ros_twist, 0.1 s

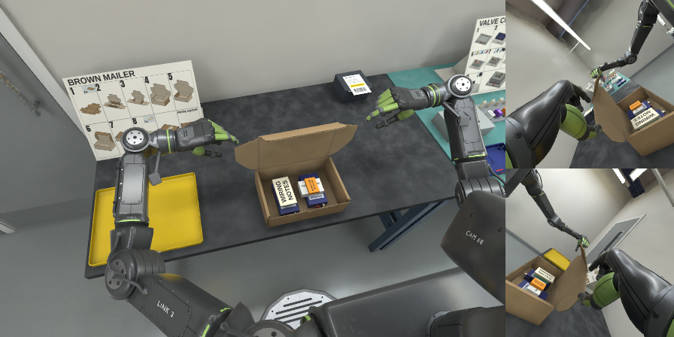R 522 -227 257, 8 68 -73, -3 73 68, 33, tips 15 14 124, 15 81 125, 6 44 75, -10 40 66, -22 39 60. L 531 206 257, 7 -68 -73, 5 73 -68, 34, tips 15 -13 124, 15 -80 125, 7 -44 74, -10 -40 66, -21 -39 59. Base. Camera 76 234 848, 53 -12 -84, -23 -97 -1

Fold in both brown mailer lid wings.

right_twist: {linear: {x: 0.031, y: 0.004, z: 0.025}, angular: {x: -0.14, y: -0.94, z: 0.75}}
right_gripper: {position: 0.033}
right_thumb: {thumb_x: 0.000, thumb_y: 0.000, thumb_z: 0.000}
right_index: {index_x: 0.000, index_y: 0.000, index_z: 0.000}
right_middle: {middle_x: 0.000, middle_y: 0.000, middle_z: 0.000}
right_ring: {ring_x: 0.000, ring_y: 0.000, ring_z: 0.000}
right_little: {little_x: 0.000, little_y: 0.000, little_z: 0.000}
left_twist: {linear: {x: 0.046, y: -0.012, z: 0.012}, angular: {x: 0.06, y: -0.94, z: -0.65}}
left_gripper: {position: 0.034}
left_thumb: {thumb_x: 0.000, thumb_y: 0.000, thumb_z: 0.000}
left_index: {index_x: 0.000, index_y: 0.000, index_z: 0.000}
left_middle: {middle_x: 0.000, middle_y: 0.000, middle_z: 0.000}
left_ring: {ring_x: 0.000, ring_y: 0.000, ring_z: 0.000}
left_little: {little_x: 0.000, little_y: 0.000, little_z: 0.000}
cmd_vel: {linear: {x: 0.000, y: 0.000}, angular: {z: 0.00}}
